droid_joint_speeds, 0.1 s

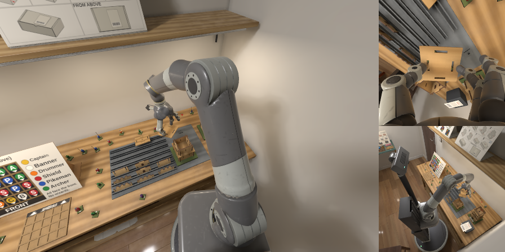R joints -16 34 15 92 -32 75 40, 554 240 1001, -11 -9 -99, 89 -45 -6, 71, tips 0 -49 176, 30 95 176, 0 46 178, -30 94 177. Torso joints 781. Base. Camera 17 151 1646, 64 -5 -77, -8 -100 0

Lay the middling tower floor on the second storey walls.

[0.35, -0.51, 0.24, 0.75, 0.11, -0.54, -0.84, 0.63, 0.000, 0.000, 0.000, 0.000, 0.000, 0.000, 0.000, 0.000, 0.000, 0.000, 0.000, 0.000, 0.000, 0.000, 0.000, 0.00]
